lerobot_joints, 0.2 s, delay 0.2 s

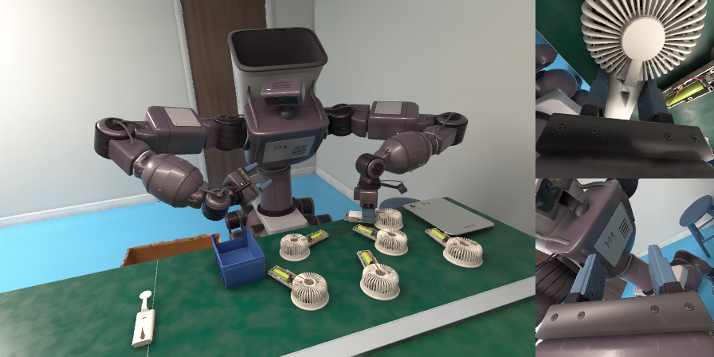R joints 124 96 -109 128 12 71 101, 499 -180 208, -53 84 14, 53 45 -71, 56. L joints 105 75 -78 136 -105 81 142, 554 170 29, 2 1 -100, 81 -59 1, 38. Torso joints 63. Camera 1324 -365 522, -91 23 -36, 27 96 -7
{"right_j1.pos": 124.3, "right_j2.pos": 96.1, "right_j3.pos": -109.1, "right_j4.pos": 127.8, "right_j5.pos": 12.4, "right_j6.pos": 71.0, "right_j7.pos": 101.3, "right_grip.pos": 59, "left_j1.pos": 104.7, "left_j2.pos": 75.2, "left_j3.pos": -77.5, "left_j4.pos": 136.5, "left_j5.pos": -105.1, "left_j6.pos": 80.9, "left_j7.pos": 141.7, "left_grip.pos": 40, "t1.pos": 63.5}

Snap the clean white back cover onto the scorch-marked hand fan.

{"right_j1.pos": 124.6, "right_j2.pos": 96.4, "right_j3.pos": -108.9, "right_j4.pos": 128.1, "right_j5.pos": 12.4, "right_j6.pos": 70.9, "right_j7.pos": 101.5, "right_grip.pos": 59, "left_j1.pos": 104.8, "left_j2.pos": 75.2, "left_j3.pos": -77.3, "left_j4.pos": 136.5, "left_j5.pos": -105.0, "left_j6.pos": 81.0, "left_j7.pos": 141.7, "left_grip.pos": 56, "t1.pos": 62.7}
